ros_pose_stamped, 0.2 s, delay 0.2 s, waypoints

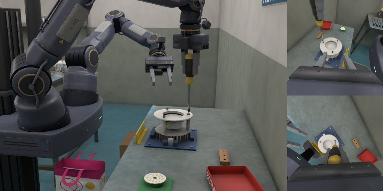R 512 21 248, 3 4 -100, 86 -51 0, 29. L 404 130 183, 22 -79 -57, -96 -27 0, 52. Base. Camera 543 -1013 415, -17 95 -24, 98 18 0
right_pose: {position: {x: 0.5122, y: 0.0213, z: 0.2477}, orientation: {x: -0.869, y: -0.495, z: -0.020, w: 0.010}}
right_gripper: {position: 0.0287}
left_pose: {position: {x: 0.4042, y: 0.1303, z: 0.1835}, orientation: {x: 0.705, y: -0.537, z: 0.368, w: 0.281}}
left_gripper: {position: 0.0523}
base: {forward: 0.0000, left: 0.0000, turn_left: 0.000}

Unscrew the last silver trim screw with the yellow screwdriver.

right_pose: {position: {x: 0.5118, y: 0.0216, z: 0.2480}, orientation: {x: -0.999, y: -0.022, z: -0.024, w: 0.001}}
right_gripper: {position: 0.0001}
left_pose: {position: {x: 0.4039, y: 0.1310, z: 0.1836}, orientation: {x: 0.706, y: -0.536, z: 0.369, w: 0.280}}
base: {forward: 0.0001, left: 0.0000, turn_left: -0.001}
